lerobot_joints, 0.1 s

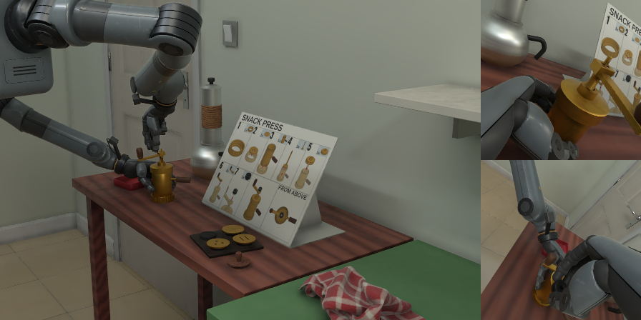R joints 51 82 -83 134 63 -29 3, 421 -129 186, 0 0 -100, 39 92 0, 15, tips 16 30 123, 25 60 124, 6 62 125, -14 43 56. L joints 21 27 -65 83 59 -1 46, 484 -83 42, -14 -87 -47, -99 16 0, 50, tips 17 -13 124, 26 -79 125, 6 -80 124, -13 -42 57. Torso joints 776. Base. Camera -668 -1480 616, 70 66 -27, 68 -73 0
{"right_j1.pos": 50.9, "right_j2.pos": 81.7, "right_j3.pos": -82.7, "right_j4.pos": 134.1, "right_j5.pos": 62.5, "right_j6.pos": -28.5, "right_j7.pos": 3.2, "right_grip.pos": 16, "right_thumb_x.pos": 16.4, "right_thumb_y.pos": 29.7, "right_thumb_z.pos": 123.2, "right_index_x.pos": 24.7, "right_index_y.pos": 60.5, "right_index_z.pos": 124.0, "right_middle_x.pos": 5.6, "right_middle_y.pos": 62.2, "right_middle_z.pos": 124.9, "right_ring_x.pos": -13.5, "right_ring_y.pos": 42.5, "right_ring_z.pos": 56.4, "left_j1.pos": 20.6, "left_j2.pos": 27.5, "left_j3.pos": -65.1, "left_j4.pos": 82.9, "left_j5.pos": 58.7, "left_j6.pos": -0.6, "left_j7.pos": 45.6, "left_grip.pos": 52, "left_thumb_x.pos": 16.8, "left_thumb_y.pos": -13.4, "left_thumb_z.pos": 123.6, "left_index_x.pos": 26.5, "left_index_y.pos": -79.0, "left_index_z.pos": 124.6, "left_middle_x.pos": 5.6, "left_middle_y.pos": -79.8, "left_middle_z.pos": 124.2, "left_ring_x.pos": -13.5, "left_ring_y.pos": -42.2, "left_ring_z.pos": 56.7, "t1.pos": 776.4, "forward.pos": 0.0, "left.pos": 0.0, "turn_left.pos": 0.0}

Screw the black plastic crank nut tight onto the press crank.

{"right_j1.pos": 56.7, "right_j2.pos": 76.3, "right_j3.pos": -81.1, "right_j4.pos": 129.8, "right_j5.pos": 68.8, "right_j6.pos": -32.5, "right_j7.pos": 2.8, "right_grip.pos": 0, "right_thumb_x.pos": 16.9, "right_thumb_y.pos": 39.4, "right_thumb_z.pos": 120.5, "right_index_x.pos": 24.8, "right_index_y.pos": 56.7, "right_index_z.pos": 122.9, "right_middle_x.pos": 5.6, "right_middle_y.pos": 56.2, "right_middle_z.pos": 122.7, "right_ring_x.pos": -13.4, "right_ring_y.pos": 42.2, "right_ring_z.pos": 56.7, "left_j1.pos": 21.1, "left_j2.pos": 27.5, "left_j3.pos": -65.9, "left_j4.pos": 82.4, "left_j5.pos": 59.2, "left_j6.pos": 0.2, "left_j7.pos": 45.6, "left_grip.pos": 36, "left_thumb_x.pos": 20.8, "left_thumb_y.pos": -56.1, "left_thumb_z.pos": 110.3, "left_index_x.pos": 24.5, "left_index_y.pos": -55.5, "left_index_z.pos": 119.7, "left_middle_x.pos": 5.6, "left_middle_y.pos": -56.3, "left_middle_z.pos": 117.3, "left_ring_x.pos": -13.3, "left_ring_y.pos": -41.4, "left_ring_z.pos": 57.1, "t1.pos": 778.7, "forward.pos": 0.0, "left.pos": 0.0, "turn_left.pos": 0.0}
